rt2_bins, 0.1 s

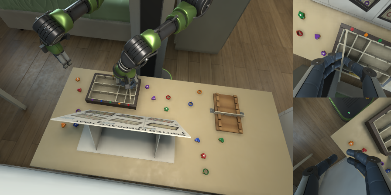R 324 -381 114, -1 0 -100, 53 85 0, 22, tips 0 -20 146, 12 19 146, -12 19 146. L 394 -50 91, -8 11 -99, 24 -96 -13, 0, tips 0 9 144, 12 -6 146, -12 -7 146. Base. Camera 797 56 730, -48 -3 -88, -11 99 3

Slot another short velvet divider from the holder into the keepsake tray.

0 128 128 128 128 128 128 210 128 128 128 128 128 128 128 128 128 127 110 126 127 129 116 255 128 128 128 128 128 128 128 128 128 128 128 128
